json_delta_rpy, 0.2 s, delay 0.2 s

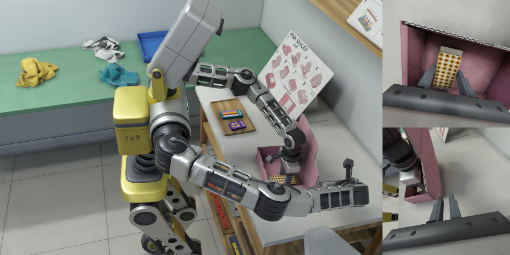R 576 -181 139, 1 74 -68, 100 0 1, 14. L 486 -49 33, 0 0 -100, 1 100 0, 50. Base. Camera 33 -965 1121, 7 75 -66, 100 -9 0

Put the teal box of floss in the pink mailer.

{"left": {"position": {"x": 0.1, "y": -0.1, "z": 1.7}, "grip": 0.56}}
